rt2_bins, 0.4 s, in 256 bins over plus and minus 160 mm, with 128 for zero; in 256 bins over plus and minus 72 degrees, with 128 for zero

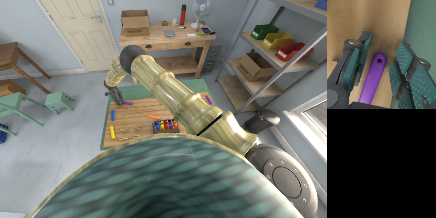R 825 214 36, 0 0 -100, 95 -32 0, 36. Base. Head -15 57. Camera 119 -18 855, 53 -14 -83, -26 -97 0

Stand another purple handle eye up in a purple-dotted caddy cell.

0 128 128 123 128 128 128 172 128 128 128 128 128
